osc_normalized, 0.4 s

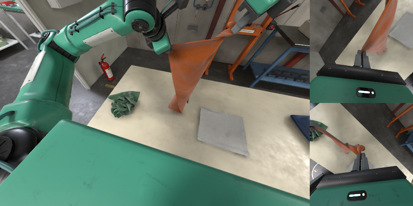R 552 -111 1369, 52 12 -85, 70 -63 34, 4. L 544 93 1276, 65 -24 -72, -73 -49 -48, 3. Base. Head 17 54. Camera 125 22 1491, 55 17 -82, 30 -95 0

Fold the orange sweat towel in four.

[-0.112, -0.004, 0.013, -0.230, -0.097, 0.233, 1.00, -0.091, 0.061, 0.174, 0.249, -0.022, -0.115, 0.94, 0.000, 0.000, 0.000, 0.000, 0.000]
